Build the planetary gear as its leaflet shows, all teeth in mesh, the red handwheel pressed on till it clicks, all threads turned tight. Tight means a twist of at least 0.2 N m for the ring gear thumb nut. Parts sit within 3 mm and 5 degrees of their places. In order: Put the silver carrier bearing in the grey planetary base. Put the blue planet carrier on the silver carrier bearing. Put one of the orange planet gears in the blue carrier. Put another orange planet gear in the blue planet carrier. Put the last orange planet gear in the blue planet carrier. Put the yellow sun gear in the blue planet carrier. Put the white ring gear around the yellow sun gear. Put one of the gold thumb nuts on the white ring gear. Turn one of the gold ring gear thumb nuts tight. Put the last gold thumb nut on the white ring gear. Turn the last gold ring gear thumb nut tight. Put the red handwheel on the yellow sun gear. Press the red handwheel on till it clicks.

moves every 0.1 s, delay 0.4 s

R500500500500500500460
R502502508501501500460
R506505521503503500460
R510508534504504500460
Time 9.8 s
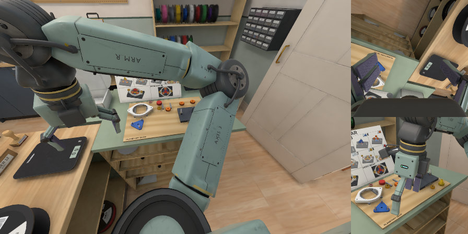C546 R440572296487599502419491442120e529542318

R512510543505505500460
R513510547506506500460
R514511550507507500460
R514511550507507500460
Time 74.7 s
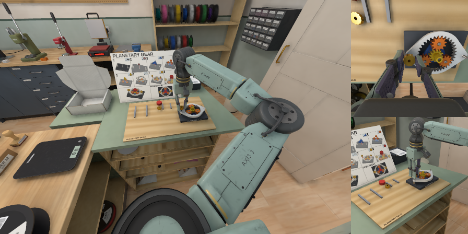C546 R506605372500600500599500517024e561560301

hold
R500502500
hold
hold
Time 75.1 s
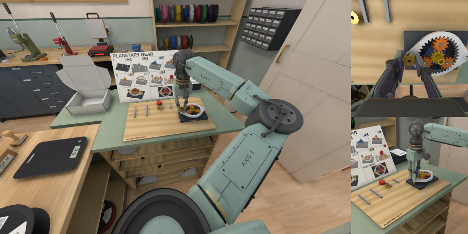C546 R506607372500600500599500517024e561561302

R500502500500521500500
R500502500500543500500
R500502500500552500500
R500502500500552500500
R500502500500552500500
R500502500500551500500
R501502500500553500500
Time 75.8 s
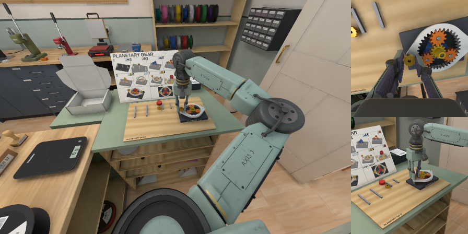C546 R506607372500600500599500485024e561559301

R501502500500551500500
R501502500500552500500
R501502500500551500500e500499499
R501502500500553500500
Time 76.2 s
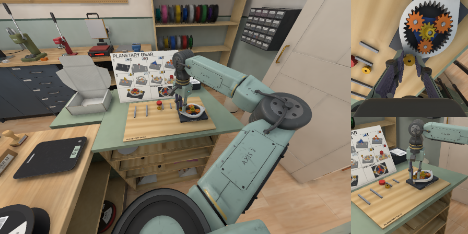C546 R506607372500600500560500420024e560555300

R501502500500553500500e501502500
R501502500500552500500e502505501
R501502500500552500500
R501502500500552500500e500499499
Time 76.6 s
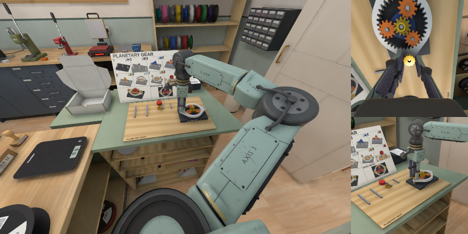C546 R506607372500600500487500401024e560551299

R501502500500551500500e501503500
R501502500500552500500
R501502500500553500500e501503501
R501502500500551500500
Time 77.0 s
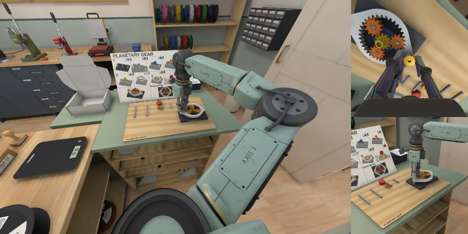C546 R506607372500600500420500440024e559551299

R501501500500552500500e499496499
R501501500500552500500e501504501
R501501500500553500500
R500501500500553500500e500499499
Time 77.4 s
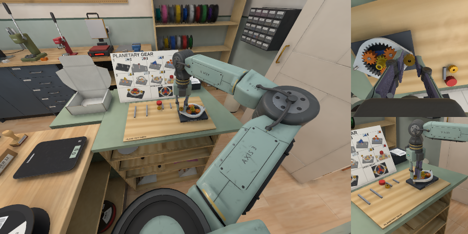C546 R506607372500600500401500512024e560551299

R500501500500552500500e502505501
R500501500500550500500
R500501500500552500500
R500501500500551500500
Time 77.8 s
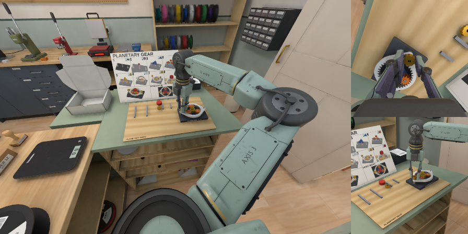C546 R506607372500600500439500579024e559551299

R500502500500547500510e497491497
R500502500500529500506
R500501500500510500500
hold
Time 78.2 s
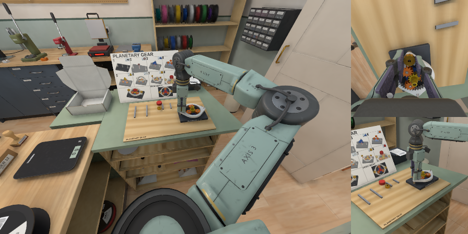C546 R506608372500600500513500599024e559549299

R500499500500496500500
R500499500500478500500
R500500500500459500500
R500500500500451500500
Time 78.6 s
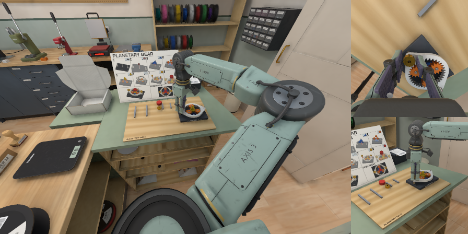C546 R506608372500600500556500583031e558546298

R500500500500449500500
R500500500500448500500
R500500500500449500500
R500500500500448500500
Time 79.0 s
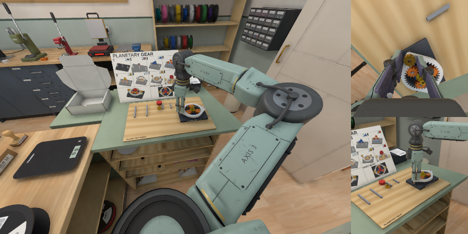C546 R506608372500600500526500597031e559549298

R500500500500448500500
R500500500500450500500
R500501500500449500500
R499500500500449500500e502513503
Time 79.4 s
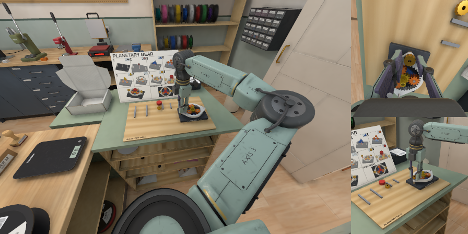C546 R506607372500600500451500587031e560554300

R500500500500449500500
R500500500500448500500
R500500500500449500500e500501500
R500500500500448500500e499494499
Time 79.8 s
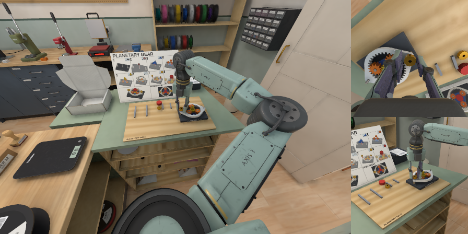C546 R506607372500600500404500527031e561559301

R500500500500449500500
R500500500500449500500
R500500500500449500500e500500500
R500500500500449500500e500494498
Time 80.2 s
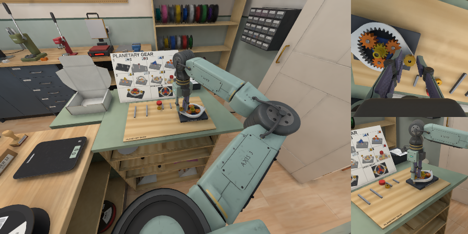C546 R506607372500600500413500451031e561562302

R501499500500449500500
R501500500500449500500
R500501500500449500500e500498499
R499500500500449500500e499494499
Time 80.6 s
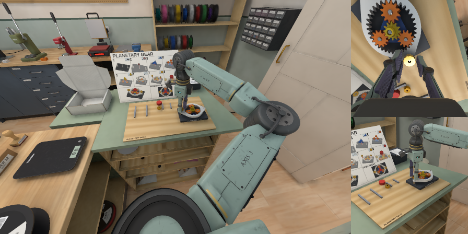C546 R506608372500600500474500404031e561562302

R500499500500450500500
R500500500500448500500
R500500500500449500500e500498499
R500499500500449500500e500491497
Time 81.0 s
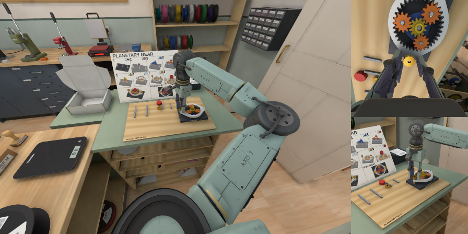C546 R506608372500600500550500413031e561562302

R500499500500453500500
R500501500500470500500
R500501500500489500500
R500500500500498500500
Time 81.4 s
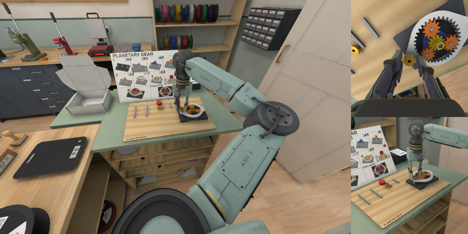C546 R506607371500600500596500473031e561562302

R500499500500500500490
hold
hold
hold
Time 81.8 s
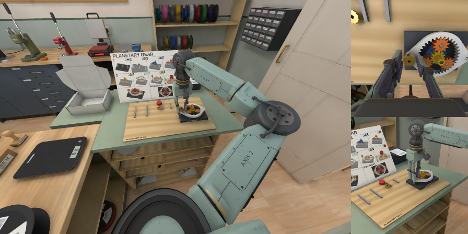C546 R506608372500600500598500518031e561563302

hold
hold
hold
hold
R500500500500500500493
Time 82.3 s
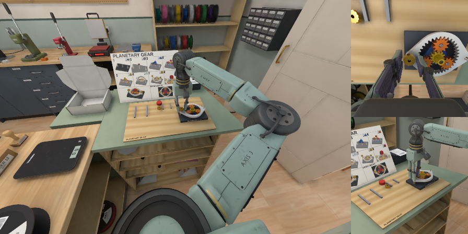C546 R506607372500600500598500518028e561563302

R500500500500500500504
hold
hold
hold
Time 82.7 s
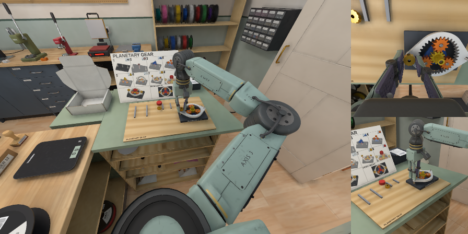C546 R506607372500600500598500518025e561563302

hold
R500500500500522500500
R500500500500544500500
R500500500500551500500
R500500500500551500500
R500500500500551500500
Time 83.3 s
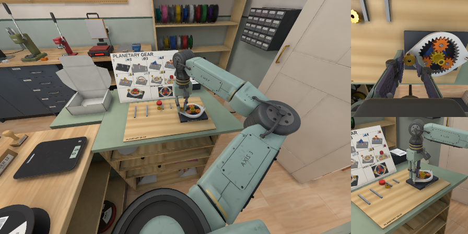C546 R506607372500600500598500518025e561563302

R500500500500551500500
R500500500500551500500e497485496
R501500500500551500500
R501500500500551500500
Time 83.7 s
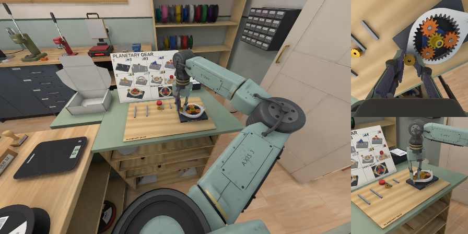C546 R506607372500600500586500449025e561559301

R501500500500551500500
R501500500500551500500e500501501
R501500500500551500500
R501500500500551500500e500502501
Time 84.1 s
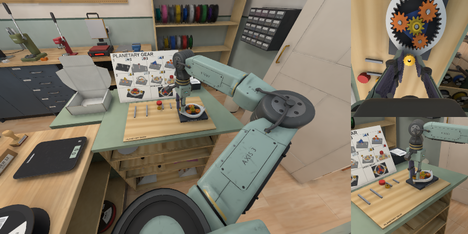C546 R506607372500600500525500403025e560553299

R501500500499551500500e500504502
R501500500499552500500
R501500500500551500500e500501501
R501500500500552500500e501504501
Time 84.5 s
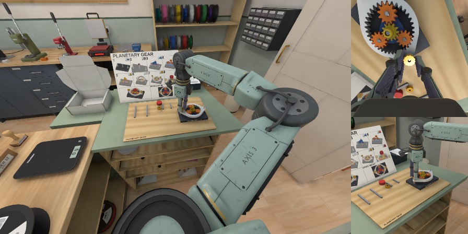C546 R506607372499600500449500414025e560551299

R501500500500552500500
R500500500500552500500e500501501
R500500500499552500500
R500500500499552500500e498495499
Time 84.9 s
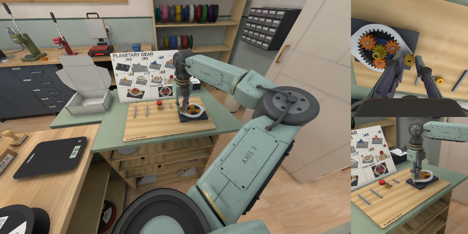C546 R506607372500600500404500473025e560551299

R500500499500551500500e501503500
R500500500500551500500
R500500500499551500500e499498500
R500500500500552500500e501505502
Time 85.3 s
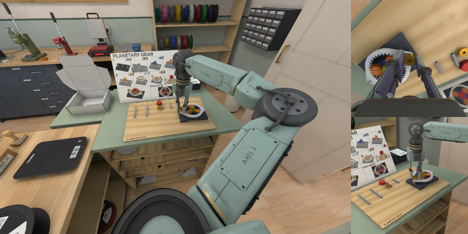C546 R506607372500600500413500550025e559551299

R500500500500550500500
R500500500499551500500
R500500500500548500510
R500500500500531500506e498494499
